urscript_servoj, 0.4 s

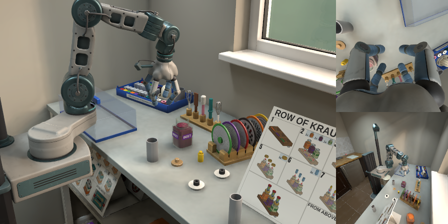R joints -28 55 4 112 -23 67 -30, 505 8 172, -1 17 -99, 91 42 6, 57, tips 0 -38 158, 38 0 158, 0 38 157, -38 0 157. Torso joints 588. Base. Camera -302 -1128 701, 55 74 -39, 80 -60 -1
servoj([-0.4951, 0.9537, 0.0671, 1.9540, -0.4018, 1.1777, -0.5272])
rq_move(164)
set_thumb([0.000, -0.038, 0.158])
set_index([0.038, 0.000, 0.158])
set_middle([0.000, 0.038, 0.157])
set_ring([-0.038, 0.000, 0.157])
set_torso([0.588])
set_base([0.000, 0.000, 0.0000])

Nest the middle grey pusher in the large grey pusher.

servoj([-0.3135, 1.1208, 0.0153, 2.1092, -0.4642, 1.2329, -0.6597])
set_middle([0.000, 0.038, 0.158])
set_base([0.000, 0.000, -0.0003])
